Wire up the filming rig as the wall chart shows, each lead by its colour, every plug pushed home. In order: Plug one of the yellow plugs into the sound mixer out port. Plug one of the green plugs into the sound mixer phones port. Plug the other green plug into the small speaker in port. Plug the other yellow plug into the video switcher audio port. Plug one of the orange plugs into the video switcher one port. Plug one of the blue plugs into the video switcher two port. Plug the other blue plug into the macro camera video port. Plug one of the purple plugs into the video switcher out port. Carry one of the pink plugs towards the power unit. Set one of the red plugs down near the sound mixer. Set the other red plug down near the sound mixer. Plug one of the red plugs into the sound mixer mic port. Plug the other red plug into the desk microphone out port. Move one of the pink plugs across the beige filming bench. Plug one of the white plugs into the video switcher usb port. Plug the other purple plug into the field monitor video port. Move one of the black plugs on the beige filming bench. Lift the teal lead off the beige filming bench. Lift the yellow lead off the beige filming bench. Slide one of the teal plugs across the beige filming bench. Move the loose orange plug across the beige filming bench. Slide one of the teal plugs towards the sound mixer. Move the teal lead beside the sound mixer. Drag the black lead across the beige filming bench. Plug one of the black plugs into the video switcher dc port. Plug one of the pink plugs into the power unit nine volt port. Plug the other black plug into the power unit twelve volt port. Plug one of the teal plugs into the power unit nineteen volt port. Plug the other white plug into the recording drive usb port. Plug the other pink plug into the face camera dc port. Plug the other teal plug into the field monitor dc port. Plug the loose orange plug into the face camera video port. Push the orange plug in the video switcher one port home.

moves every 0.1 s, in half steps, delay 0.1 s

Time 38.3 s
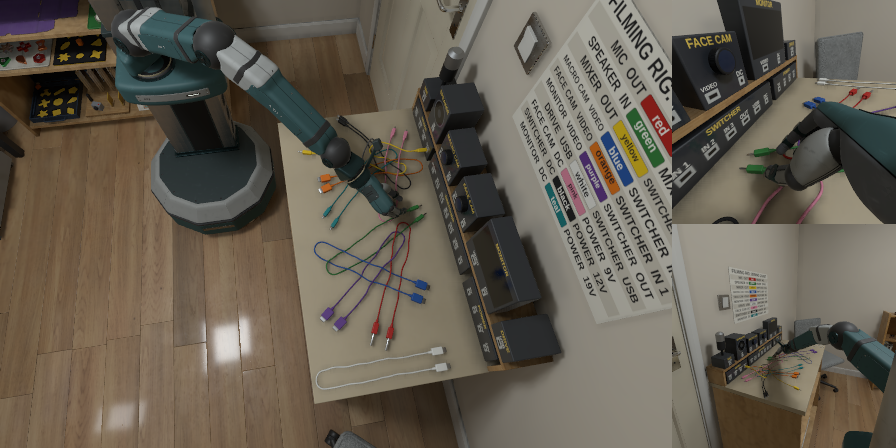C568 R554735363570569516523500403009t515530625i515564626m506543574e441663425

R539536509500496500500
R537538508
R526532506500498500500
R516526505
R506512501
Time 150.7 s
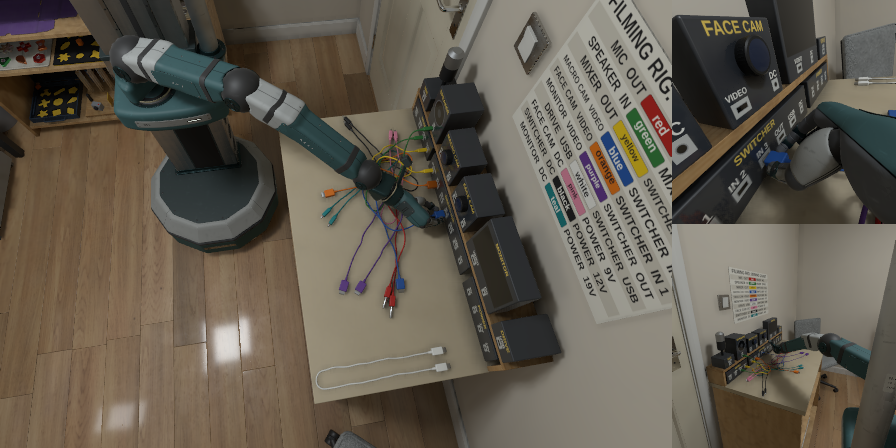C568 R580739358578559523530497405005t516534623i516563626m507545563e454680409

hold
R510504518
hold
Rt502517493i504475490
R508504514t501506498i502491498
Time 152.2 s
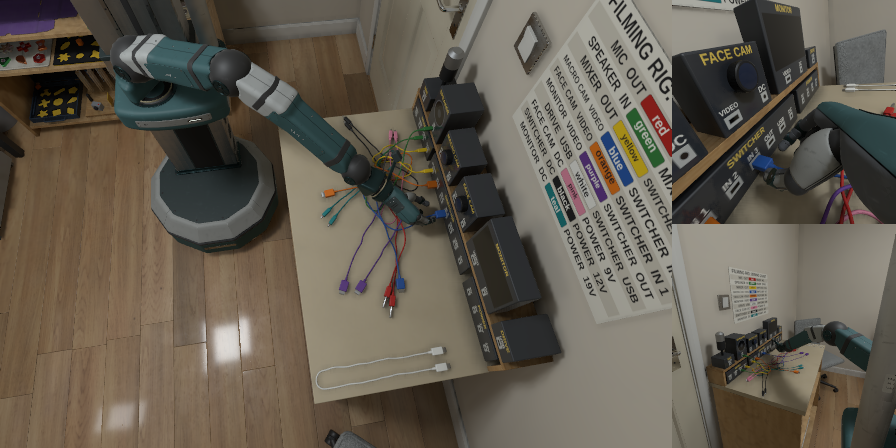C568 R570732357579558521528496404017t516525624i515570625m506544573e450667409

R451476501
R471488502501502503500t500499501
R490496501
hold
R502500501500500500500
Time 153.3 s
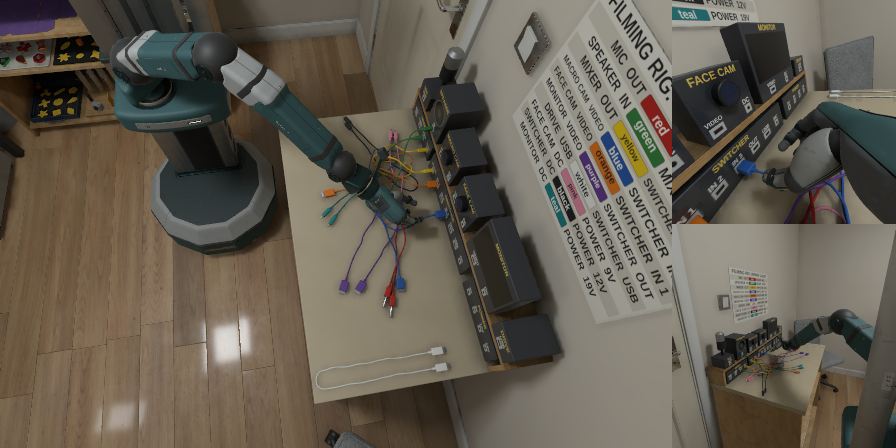C568 R562728354579559519526496404018t515524625i515570625m506543574e446655406

B548500500
B539500500
B523500500
hold
hold
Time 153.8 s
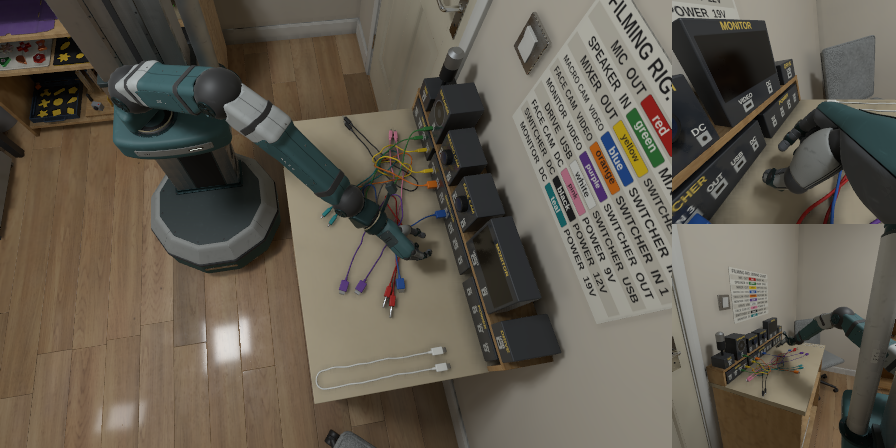C568 R566729332579559519526497404018t515524625i515570625m506543574e449655386

hold
hold
hold
hold
R487498474496500511500t500499500i500501500
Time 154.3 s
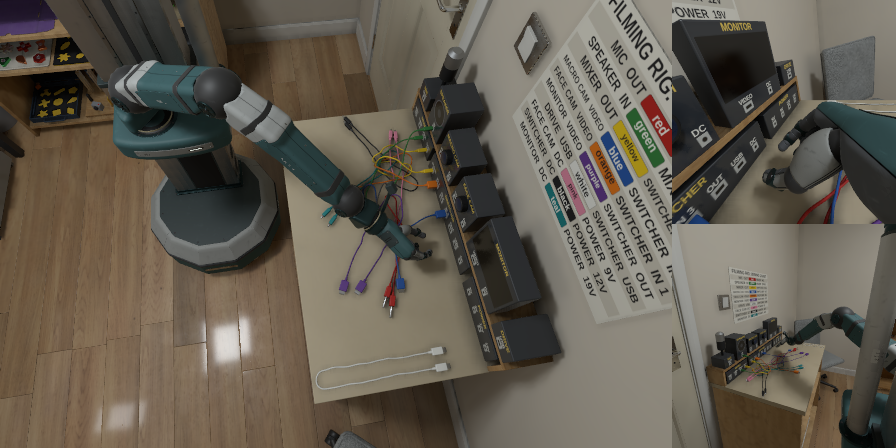C568 R566729333579559519526496404018t515524625i515570625m506543574e449655386

R472494444493498524500
R459490416489496535500
R450494399489494542500
R447512393490492545500
R452534400495492541500
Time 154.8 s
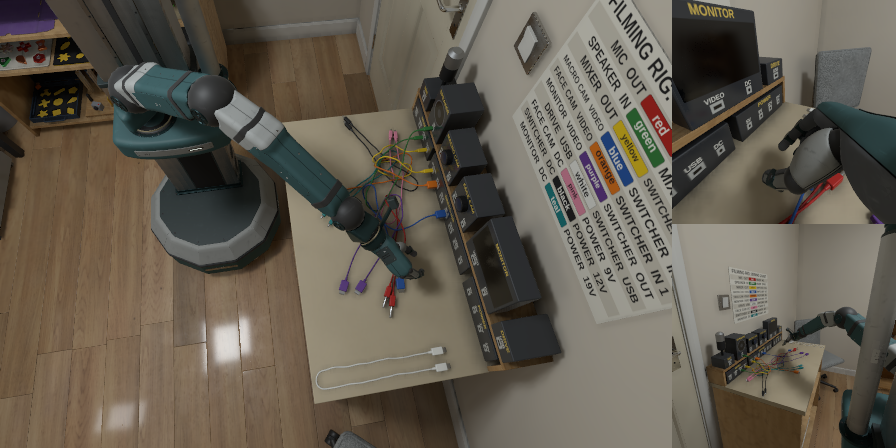C568 R558728317563576516529496404019t515523625i516571625m506544574e446657380

R466556431497494529500
R483566465499496513500
R498556487498498503500
R512538495
R525518501500498500500
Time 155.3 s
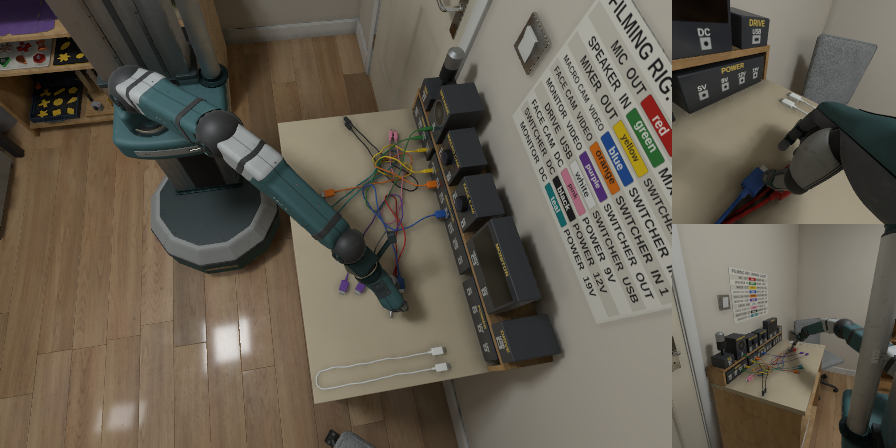C568 R550742302544588516535500406019t515523625i516571625m506544574e447671372

R536520505500496500500
R541518510500494500500t499500500
R538518515t499500500
R533518519500494500500t499499500
R529518526
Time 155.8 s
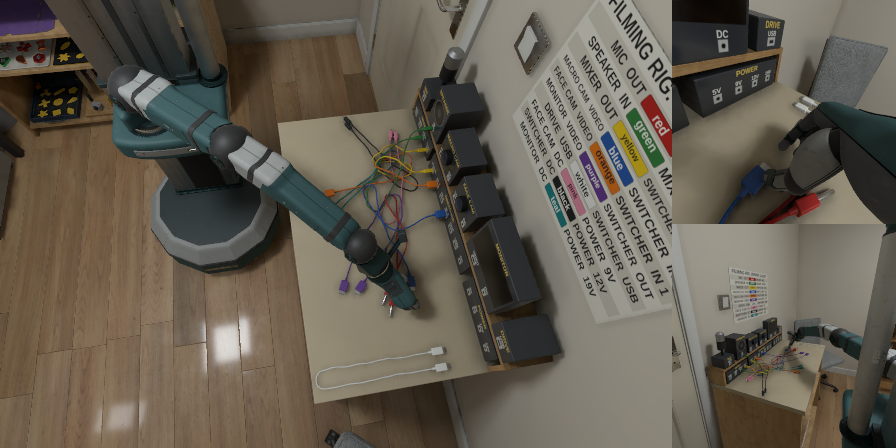C568 R558742304544588518537500407018t515524624i516571625m506544574e451684372

R526518531500494500500t499496500
R523518532500494500500
R524518535500494500500t499492502
R524516535500494500500t499490502
R523516536500494500500t499488503
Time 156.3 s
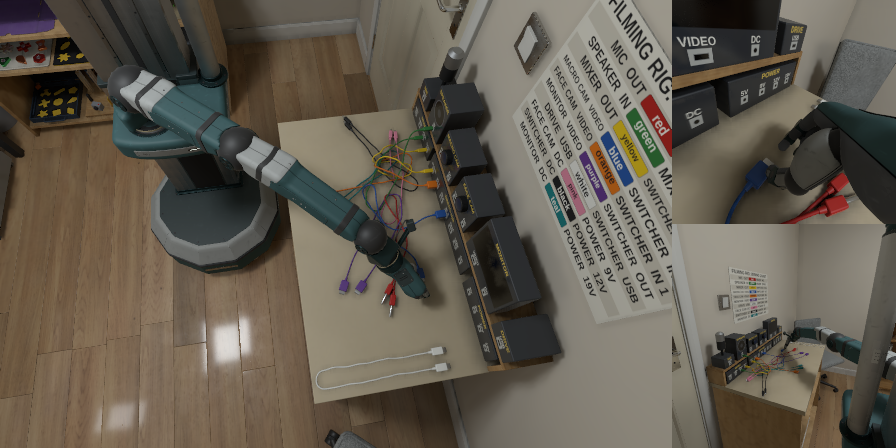C568 R564742312543588520542500409013t515529622i516571625m506544574e454688375

R523516536500494500500t499487503
R521516540500494500500t499486503
R519516539500494500500t499488502
R519516539500494500500t499489501
R518512533
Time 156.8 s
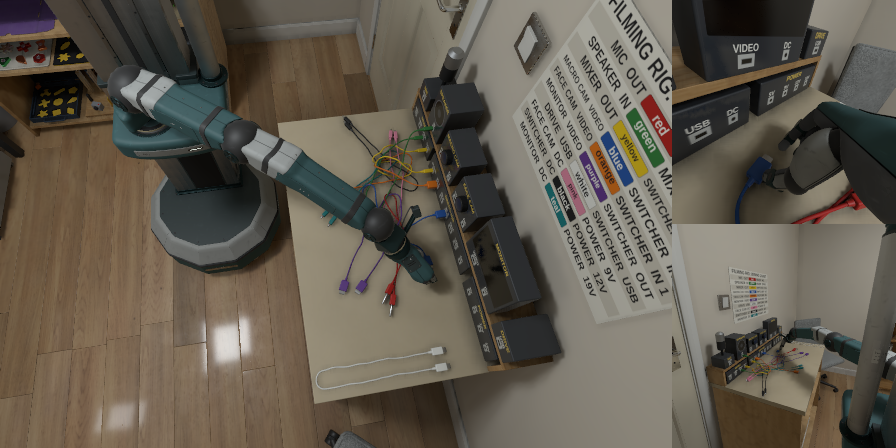C568 R569742321542588521546500411019t516523625i516571625m506544574e456686379

R513488514t499500500
R501472498502502497500t499503500
R487472495502508489500t500506499
R470480496504514481500t501505499
R458488501507518476500
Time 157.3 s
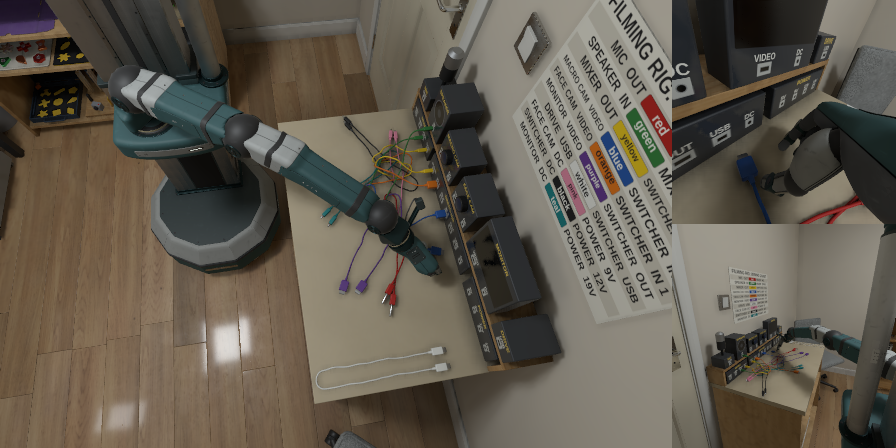C568 R571740325544587522546499411024t515519625i516571625m506544574e456681380

R443490499512526468500t500502500
R428492500516532456500
R423492501516530454500
R434498501514524460500
R456500500512516472500
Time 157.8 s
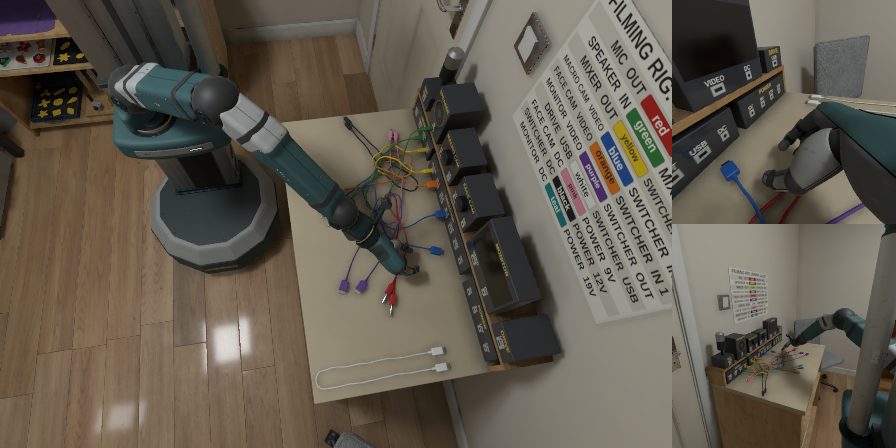C568 R557736325574565516524498403020t515523625i516571625m506544574e447656382

R481502501505508487500
hold
hold
hold
hold
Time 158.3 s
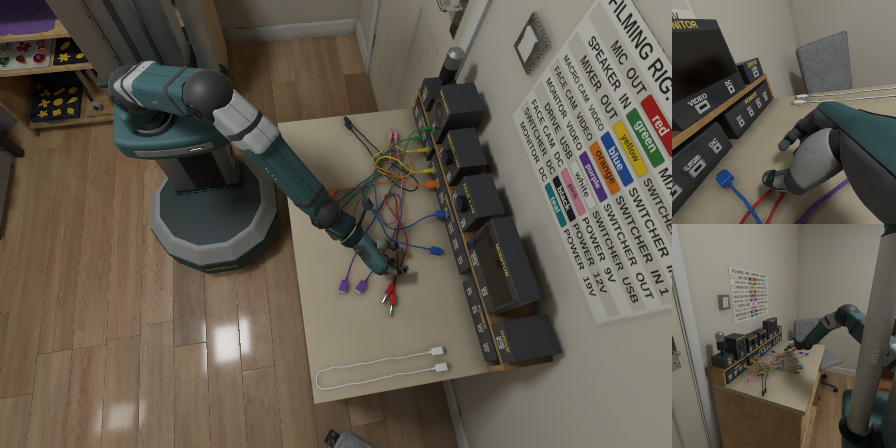C568 R552735324583554513516500401020t515523625i516571625m506544574e445653382

R522500510500496500500
R545500522500494500500
R563506530500492500500
R568512530500492500500
R569520529500492500500
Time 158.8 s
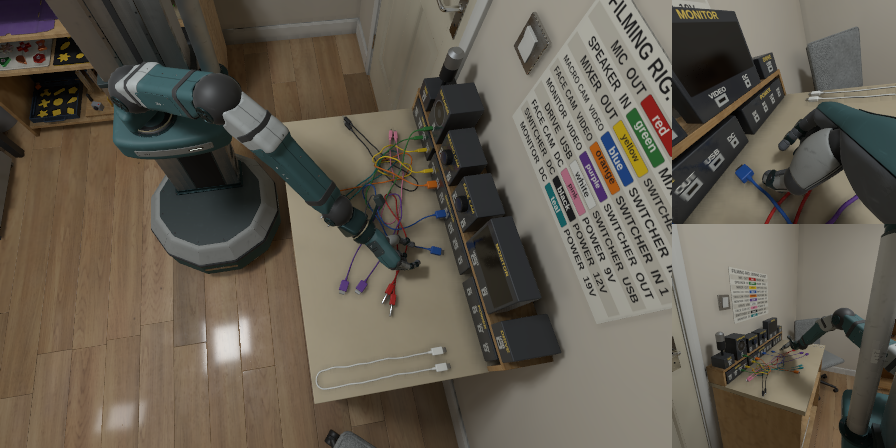C568 R561736329582555517521500402020t515523625i516571625m506544574e448657383

R562528520500494500500
R547534514500496500500
R532534509500496500500
R517524510
R508512514499498497500
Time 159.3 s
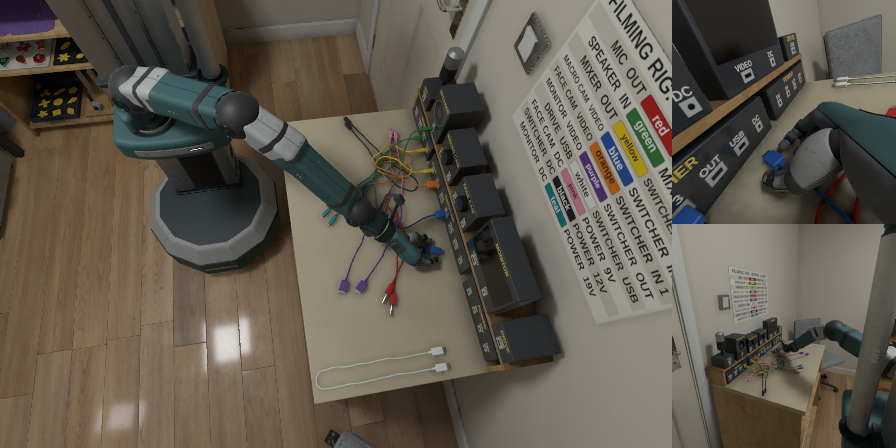C568 R574744334581555522526500403020t515523625i516571625m506544574e455671384

R503504511
hold
hold
hold
R501500505t499505500i499495500
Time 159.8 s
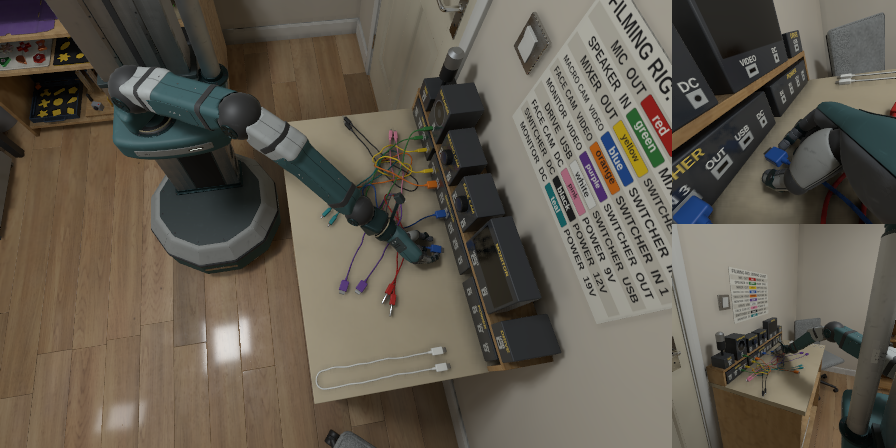C568 R575744336581554522526500404019t516523625i516571625m506544574e456672385

R501500510499498502500
Rt499505500i500495500
Rt499505500i500494500
Ri500494500
Rt499505500i500494500
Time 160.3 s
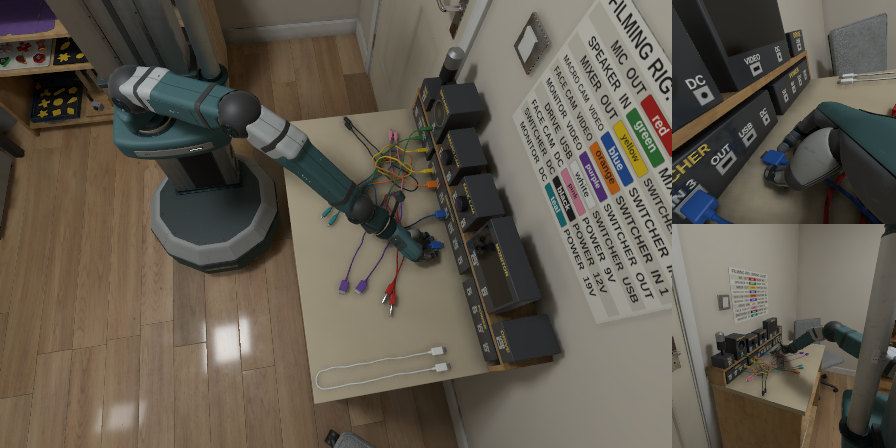C568 R575744337581555523527500404010t516529625i515565626m506544574e456672385

Rt500506498i501493498
Rt501518494i503482493m500500497
R500502500t502527489i505473488
Rt502522492i504479492m500500497
R494486499t500514496i502487496m500500497
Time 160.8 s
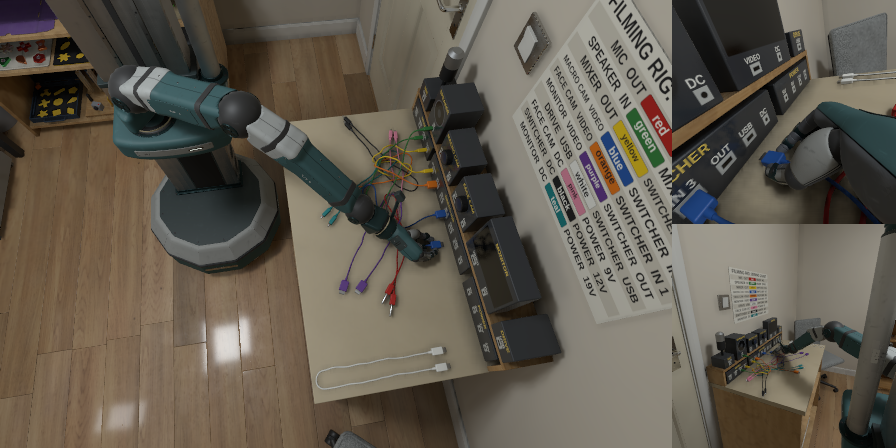C568 R575745337581555523527500404006t516532624i516562625m506544572e456672385

R486466496500502500500t500513496m500500497
R473452496t501513496m500500497
R457450494500504500500m500500497
R444452493500504500500
R433448491500506500500t502515495i502484494m500500497
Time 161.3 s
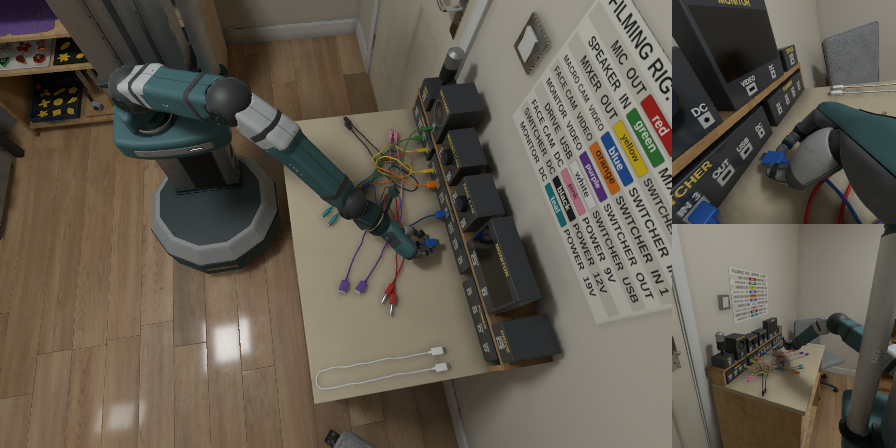C568 R568735336581554521525500403007t515532624i516563626m506544567e453662386

R429446491500506500500t503519494i503481493m500500497
R427446490500506500500t503522492i504478491
R435452492502506501500t503525490i504476490m500501498
R446460494502506501500t503528489i505473488
R467476497t504529488i506471487
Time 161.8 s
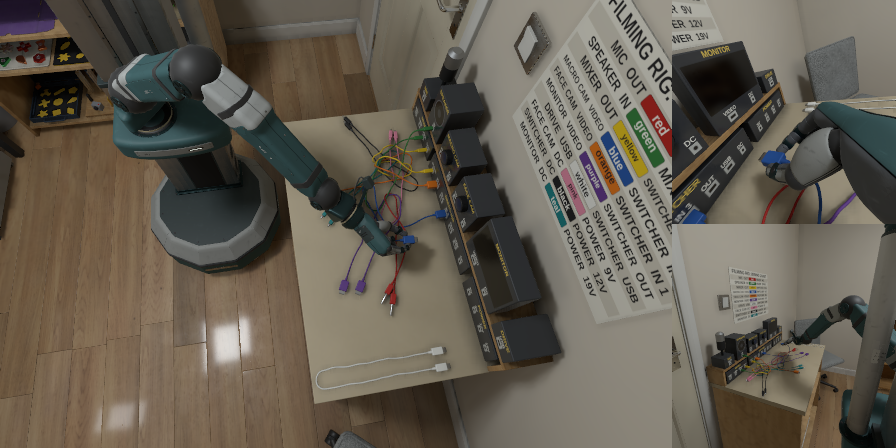C568 R551722333582554516519500402006t515532624i515562625m506545563e441644387

R487490499t503526490i505474489
Rt503522492i504478492m500500499
Rt502514495i502486495
Rt502513496i502487496
hold
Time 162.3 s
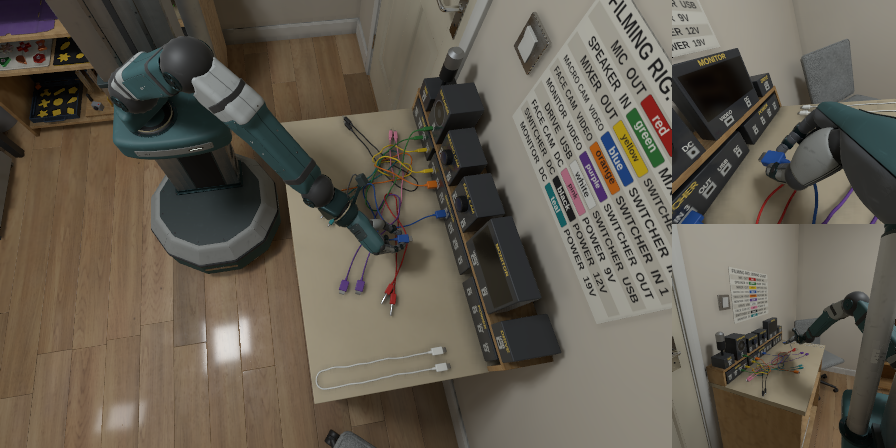C568 R548720333582554516519500402007t516532624i515562625m506545562e438640388

hold
hold
hold
R503502474500502500500
R505506447500506500500
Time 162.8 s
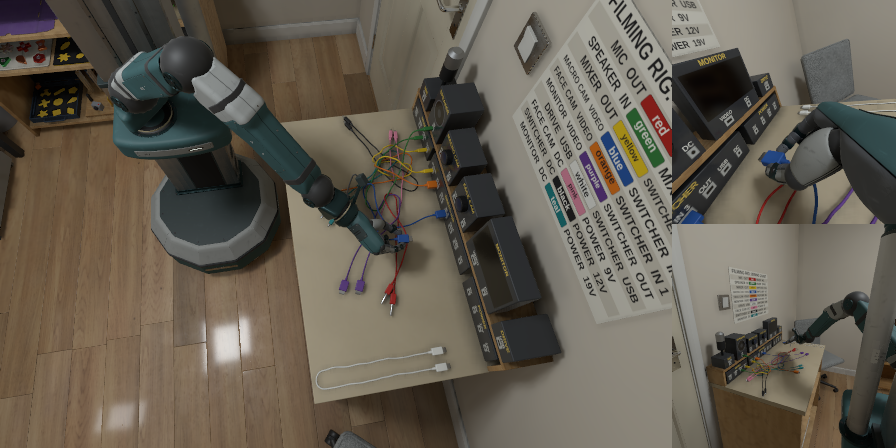C568 R548720332582554516519500402007t516532624i515562625m506545562e438640388

R507510428500508500500
R509510422500508500500
R508510414500510500500t502515496i503485495
R507510413500510500500t502518494i503482493
R505510412498510499500t502521493i503479492
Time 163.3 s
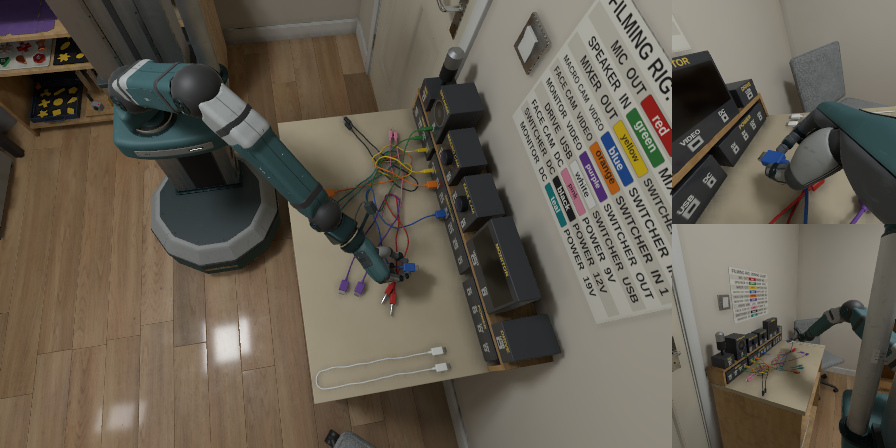C568 R551723313583555509511500401007t516532624i516562625m506545562e441648381

R506510415498508499500t502524491i504477490
R504510426500508500500t503527489i505474489
R504506442500506500500t503530487i505472487
R501502466t503527489i504474489
Rt502519493i503481493
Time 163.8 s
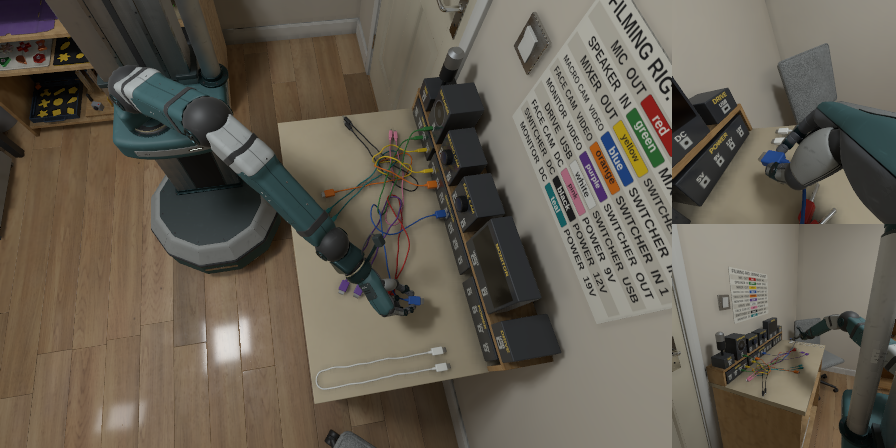C568 R553725295584555504505500400006t516532624i516562625m506545562e443661372

Rt501513496i501487496
hold
hold
hold
hold
hold
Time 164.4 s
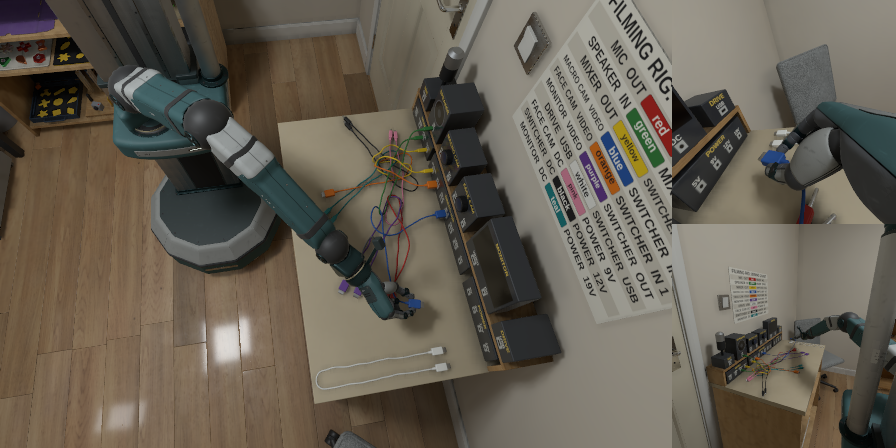C568 R552725294584555504505500400007t516531624i515562625m506545562e443662372

hold
hold
hold
hold
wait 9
B498500500
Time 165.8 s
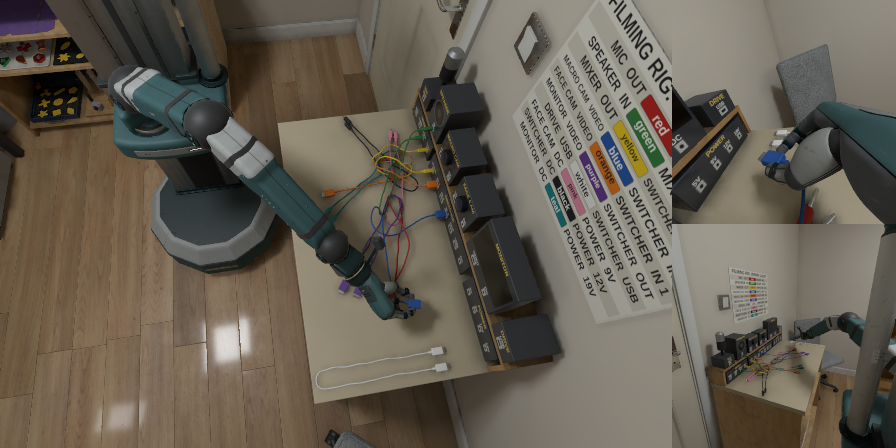C568 R552725294584555504505500400007t516531624i515562625m506545562e443662372

B490500500
B476500500
B462500500
B451500500
B443500500
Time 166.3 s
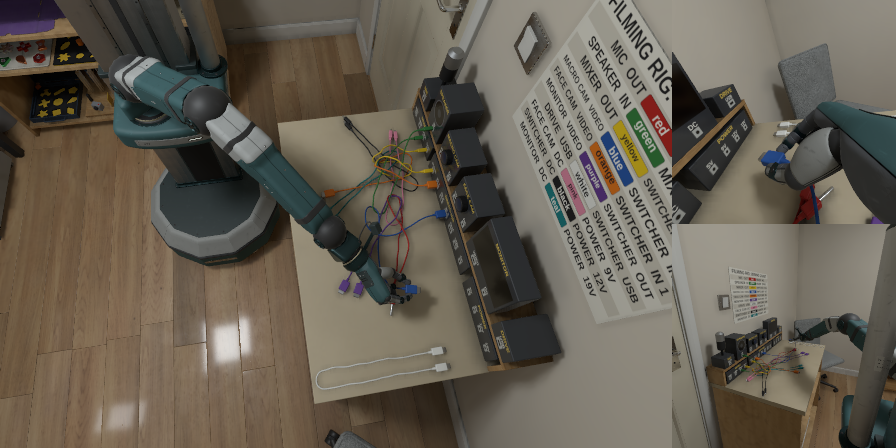C568 R551725305584555504505500400007t516532624i515562625m506545562e442662380

B437500500
B435500500
Rt500513496i502486495 B437500500
B443500500
B453500500
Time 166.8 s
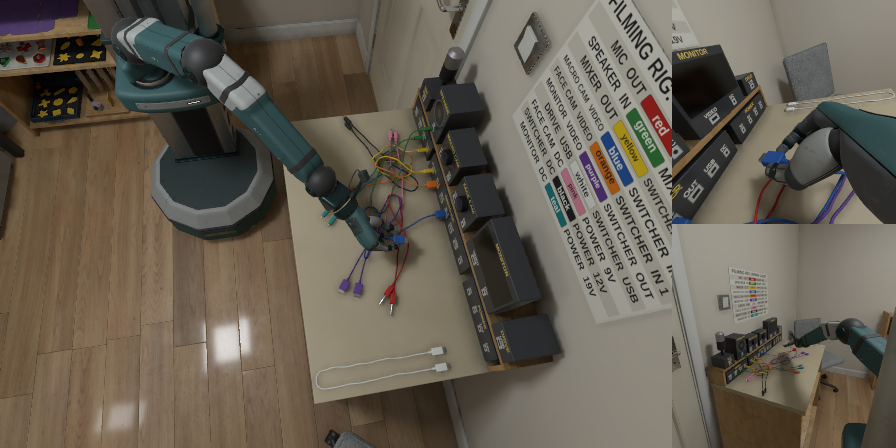C568 R546725337584555504505500400007t516532624i515562625m506545562e437662412

B464500500
B478500500
hold
hold
hold
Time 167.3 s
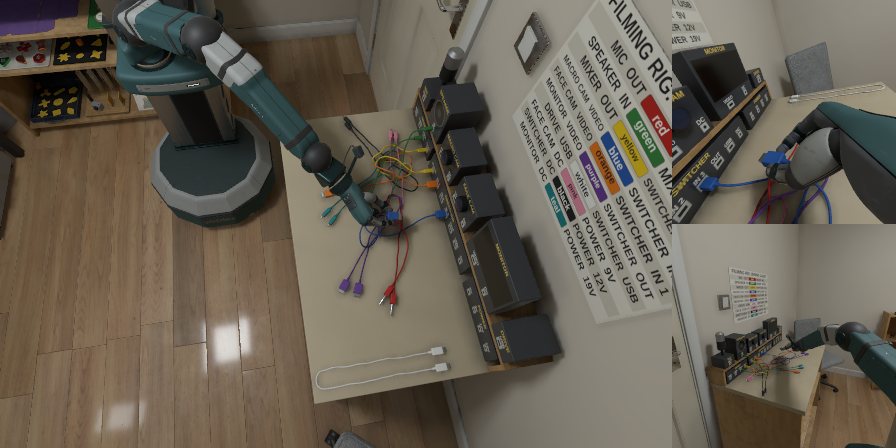C568 R543725350584555504505500400007t515532624i515562625m506545562e434662428

hold
hold
hold
R506482517500498500500
R513466538500494500500
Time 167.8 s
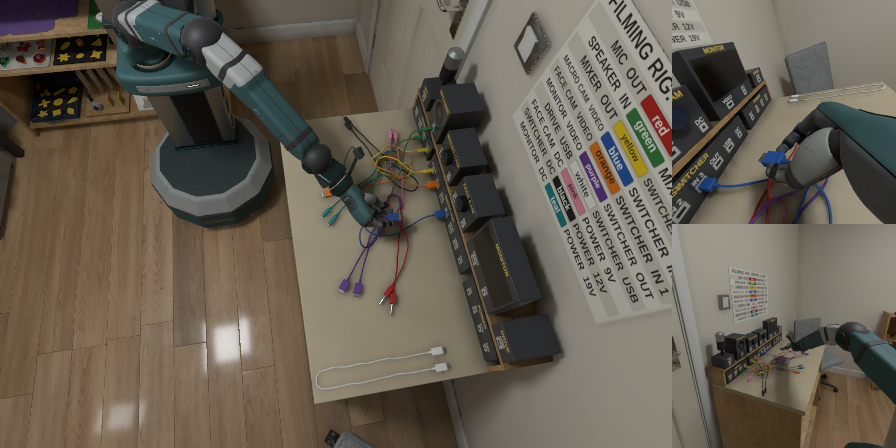C568 R543725350584555504505500400007t515532624i515562625m506545562e434662427

R518464568498492499500t502514496i503485495
R519476590499488497500t502513496i502486495
R521488607499486497500
R521496610499486497500t502516495i502483494
R532500607499484497500t502519494i503481493
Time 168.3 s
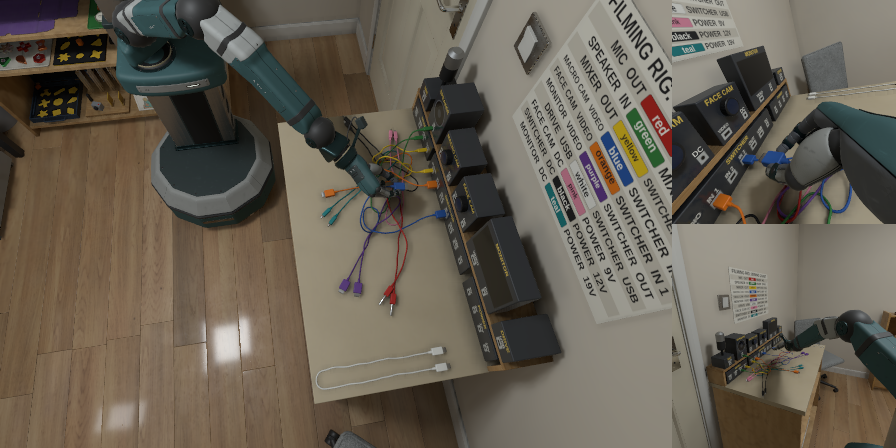C568 R548719371584553511514499401007t516532624i515562625m506545562e434652435

R549498598499484497500t502518494i503482493
R570500574500486500500t502514496i503485495
R584500547500488500500t501513496i502487496
R575500523t502514496i503485495
R553498508501496498500t502518494i502482493
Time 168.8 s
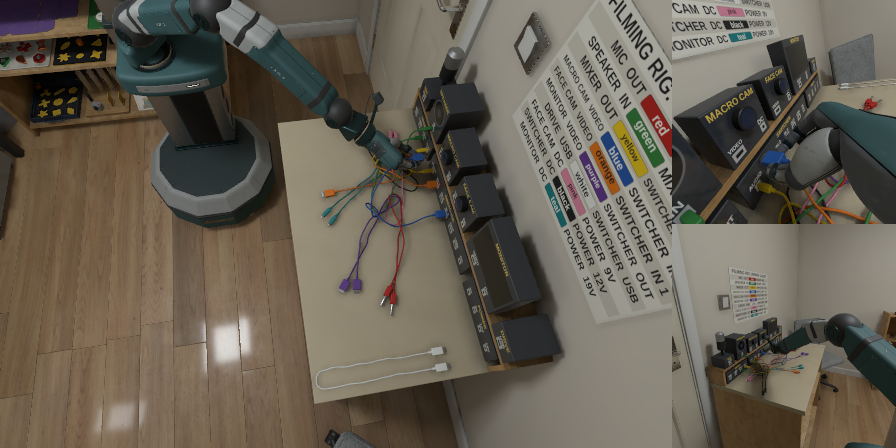C568 R564719390583553521525498403007t516532624i516562625m506545562e440654443

R528496500t502521493i503479492
Rt502519494i503481493
Rt502513496i502487496
hold
hold
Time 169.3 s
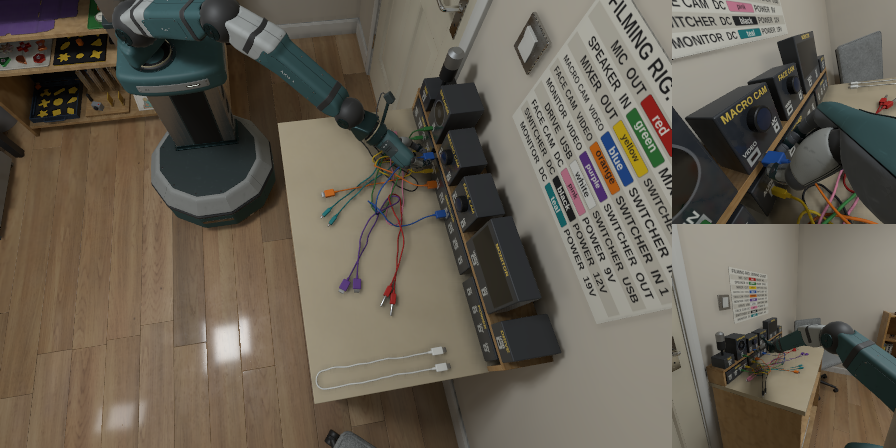C568 R569718391583552522526498404007t516532624i515562625m506545562e443660443

R506502501500500496500
R514502504502502492500
R514502504
R511500502501500498500
R509500501
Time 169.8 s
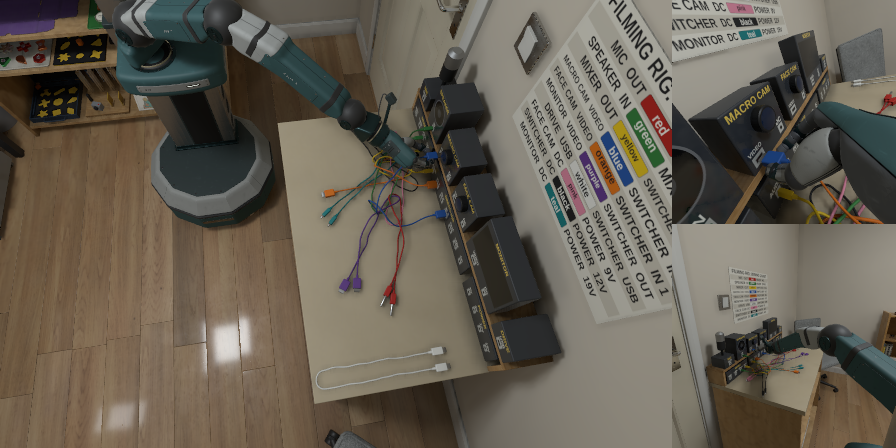C568 R571718391584549522526498403007t516532624i515563625m506545562e444662443

R511500502
hold
Rt502514496i503485495
Rt502517494i503482493
Rt503520493i504479492
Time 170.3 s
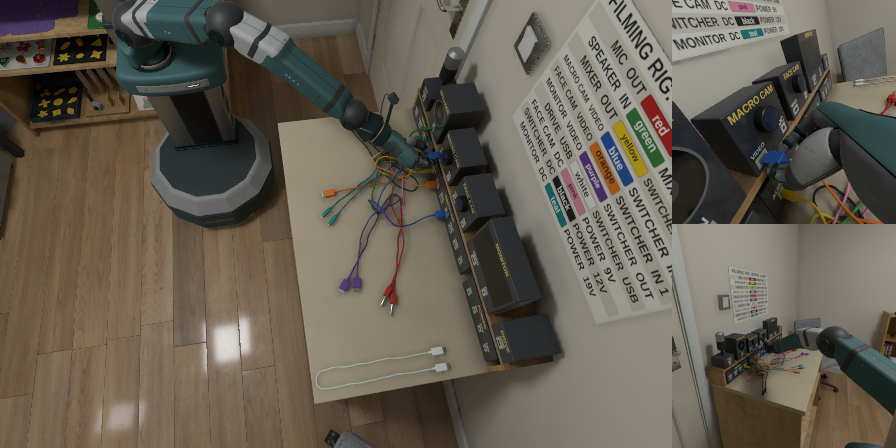C568 R573718391584549522526498404007t516532624i516562625m506545562e445664443

Rt503525491i504475490
R507500504t504528489i505473488
R512500507500498500500t504529488i503471486
R515500511t504528488
R516504512i505471487
